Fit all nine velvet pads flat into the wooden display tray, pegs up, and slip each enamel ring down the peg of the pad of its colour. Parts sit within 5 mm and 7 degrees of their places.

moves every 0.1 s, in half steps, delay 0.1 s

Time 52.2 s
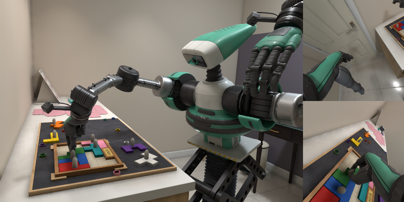C509 R434572439501600502444499583003t516533625i517558626m506545562r490543556l478542551e474514497 L562507373499600500578501563096t515512623i521394624m504394625r487393622l472396602e638522383

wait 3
Rt500506498i500494498
R500500500t500499500i500499500
Ri500501500
R500498500t500499500i500502500
R500496500t500498500i500502500
R500492500t500497500i500503500
R500482500t500494500i499507500m500499504r500498504l500498503
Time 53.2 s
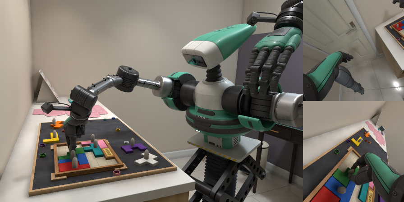C509 R434572439501600502444499583007t516531625i516560626m506545562r490543556l478542551e474514497 L562507373499600500578501563096t515512623i521394624m504394625r487393622l472396602e638522383

R500468500t500497499i499506499l500499503
R499456502i499504499m500499508r500498507l501498506
R498452504m500500505r500499505l501499503
R491466516t499500500r500500504l500500502
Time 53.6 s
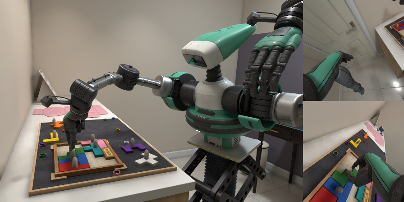C509 R434566439501600502444499583013t516527624i515566625m506544567r490541560l478541554e475512497 L562507373499600500578501563096t515512623i521394624m504394625r487393622l472396602e638522383

R483486534m500500502r500500502l500500502e489482530
R468498558500498500500i500499500m500500502r500500502
R455498576m500500502r500500502
R446502592499498502500m500500502l500500501
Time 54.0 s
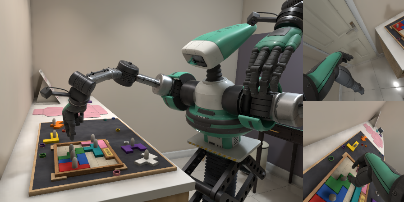C509 R431561445501600502444499583013t515527624i515567625m506543571r490541564l478540557e472508503 L562507372499600500578501563096t515512623i521394624m504394625r487393622l472396602e638522383

R443500597499498502500m500500502r500500501l500500501
R444500600498498499500m500500502e479494587
R444498600498498499500e489490583
R443498599500498500500l501499501
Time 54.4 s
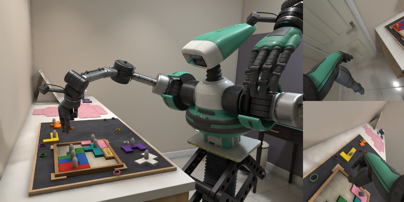C509 R419562465500600501443500582013t515527624i515566625m507543573r490541566l478540559e467507522 L562507373499600500578501563096t515512623i521394624m504394625r487393622l472396602e638522383

R443498599502498501500
R443500597500498500500
R443500597499496502500
R443500599e506504564
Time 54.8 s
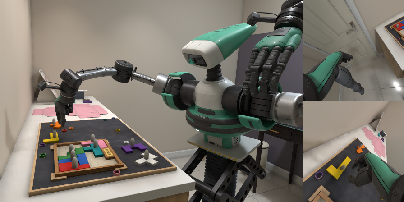C509 R407561485501600500441500581013t515527624i515566625m507543574r490540566l479539560e466508537 L562507373499600500578501563096t515512623i521394624m504394625r487393622l472396602e638522383

R444498600
R444498600500498500500
R444500600
R443500599499498502500
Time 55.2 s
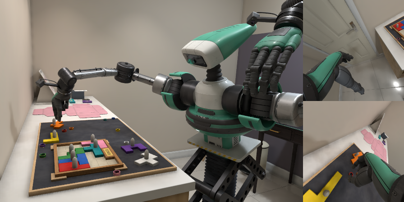C509 R395561506500600500440500580013t515527624i515566625m507543574r490540566l479539560e467509550 L562507373499600500578501563096t515512623i521394624m504394625r487393622l472396602e638522383

R444500596499498502500
R451504585
R460508570502498501500
R473512547
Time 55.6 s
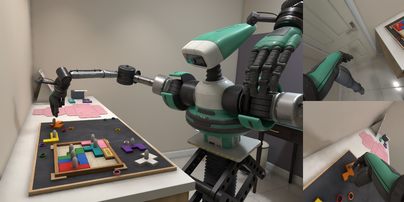C509 R383562525500600499439501579013t515527624i515566625m507543574r490540566l479539560e468513557 L562507373499600500578501563096t515512623i521394624m504394625r487393622l472396602e638522383

R484512526499498502500
R495510511
hold
R500500500
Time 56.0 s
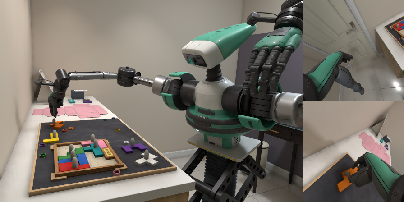C509 R379564532500600499438501578013t515527624i515566625m507543574r490540566l479539560e468515559 L562507373499600500578501563096t515512623i521394624m504394625r487393622l472396602e638522383

hold
hold
R500508500
R500518500
R500530500
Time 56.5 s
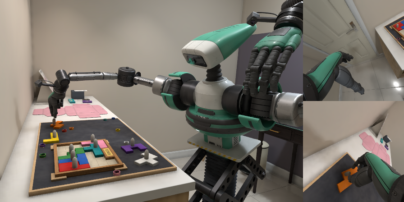C509 R379566532500600499438501578013t515527624i515566625m507543574r490540566l479539560e468515559 L562507373499600500578501563096t515512623i521394624m504394625r487393622l472396602e638522383

R500534500501500498500t500502500i500498500
R502532501t500504500i500496500
R501520498i500496500
R500510500t500504500i500495500
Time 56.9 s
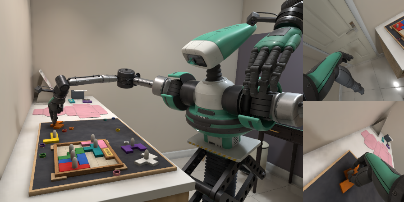C509 R379572532501600499438501578009t515529624i515564625m507543574r490540566l479539560e468517558 L562507373499600500578501563096t515512623i521394624m504394625r487393622l472396602e638522383

R500502500t500503500i500495500
Rt500503500i500495500
Rt500504500i501495500
Rt500502499i500497499
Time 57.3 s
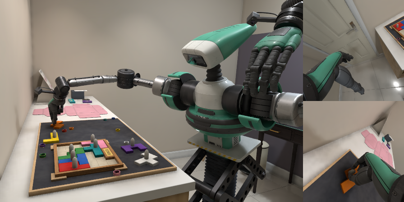C509 R379573532501600499438501578005t515532624i516560626m507543574r490540566l479539560e467518558 L562507373499600500578501563096t515512623i521394624m504394625r487393622l472396602e638522383

Rt501507498i501493497m500500498r500500498l500500498
R501498498t501511496i502489495m500500497r500500497
R507484490l501500497
R516468479499498502500t501511497i502490497m500500497r500500497
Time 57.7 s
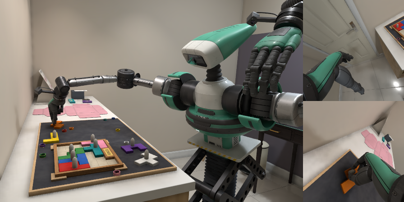C509 R379573532501600499438501578003t515533624i516558625m507544572r490540564l479539558e467518558 L562507373499600500578501563096t515512623i521394624m504394625r487393622l472396602e638522383

R531446461499496502500m500500497r500500497l501501497
R542432444500494500500m500500497
R552438427500490500500m500500497r500500497l500500498e504472495
R559458417501490498500m500500497r500500497l500500498
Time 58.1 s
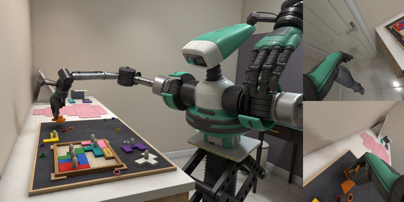C509 R386561523500600499435500576003t515533624i516558625m507544569r490540561l479540555e468515560 L562507373499600500578501563096t515512623i521394624m504394625r487393622l472396602e638522383

R563480412501490498500
R565494409500490500500m500500497r500501497l500501498
R567500409500488500500e495488476
R567498409499488497500e494486469
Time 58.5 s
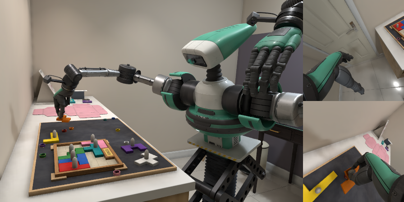C509 R400558504499600500429500571003t515533624i517558625m507544565r491541558l479540552e468511557 L562507373499600500578501563096t515512623i521394624m504394625r487393622l472396602e638522383

R567498409499488497500t502510497m500501498r499501499l500501499e493486462
R567500409500490500500e494484456
R567500409500490500500e495482452
R565498409498488499500r500502499
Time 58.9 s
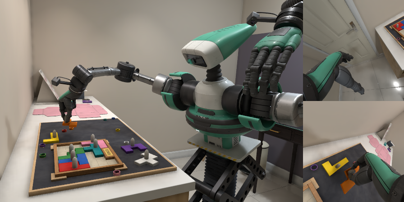C509 R414558486499600500424499565004t515533624i517558625m507545563r490542556l478541551e467508549 L562507373499600500578501563096t515512623i521394624m504394625r487393622l472396602e638522383

R565500409499488497500
R567500409501490498500
R567500409500490500500e502488433
R567498409498488499500e507482431
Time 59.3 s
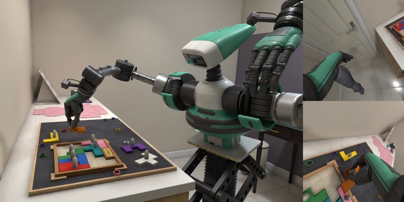C509 R427558467500600500419500559004t515533624i517558625m507545563r490543556l478541551e466506537 L562507373499600500578501563096t515512623i521394624m504394625r487393622l472396602e638522383

R566498411498488499500
R566500411500488500500
R564504410500490500500
R564510410498490499500e521500419
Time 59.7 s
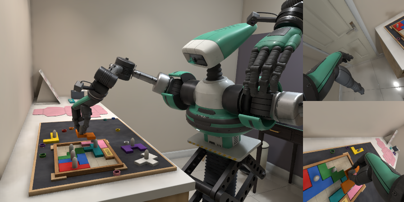C509 R441558448499600500414499552004t515533624i517558625m507545563r490543556l478541551e468504522 L562507373499600500578501563096t515512623i521394624m504394625r487393622l472396602e639521383

R557526420498490499500
R546542435500490500500
R530540458
R517530477
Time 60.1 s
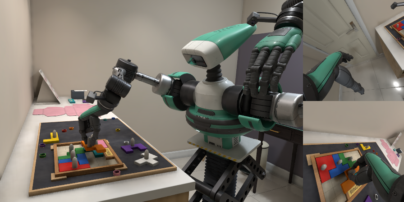C509 R452564432500600500411500546004t515533624i517558625m507545563r490543556l478541551e472506507 L562507372499600500578501563096t515512623i521394624m504394625r487393622l472396602e638522383

R508514492
R503504499
R500500500498498499500
Rt503511497
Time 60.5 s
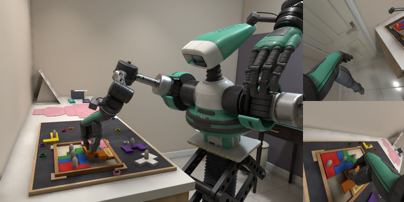C509 R454567431500600500411500546004t515533624i517558625m507545563r490543556l478541551e472508504 L562507373499600500578501563096t515512623i521394624m504394625r487393622l472396602e638522383

hold
R501500503502502501500
R501500503504508500500
R502502501508512501500
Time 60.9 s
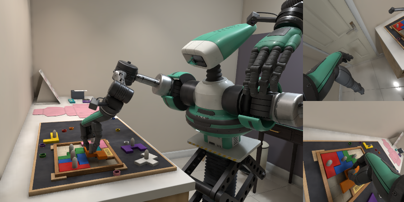C509 R454567431500600500411500546003t517533624i516558625m507545563r490543556l478541551e472508504 L562507373499600500578501563096t515512623i521394624m504394625r487393622l472396602e638522383

R500504500506510501500
R500506500
R500506500
R500508500
